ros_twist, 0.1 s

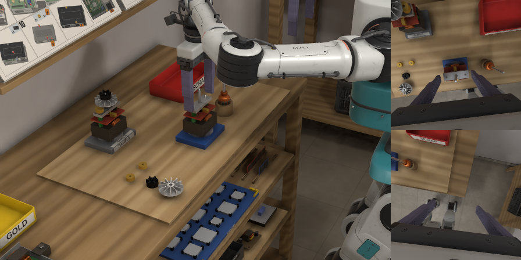R 355 -153 205, 0 0 -100, 0 -100 0, 128. L 485 233 126, 0 0 -100, -4 -100 0, 95. Base. Camera -198 1517 955, 40 -74 -54, -89 -46 -3

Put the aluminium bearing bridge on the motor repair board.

right_twist: {linear: {x: 0.000, y: 0.000, z: 0.000}, angular: {x: 0.00, y: 0.00, z: 0.00}}
right_gripper: {position: 0.128}
left_twist: {linear: {x: 0.001, y: -0.004, z: -0.028}, angular: {x: 0.00, y: 0.00, z: 0.00}}
left_gripper: {position: 0.095}
cmd_vel: {linear: {x: 0.000, y: 0.000}, angular: {z: 0.00}}
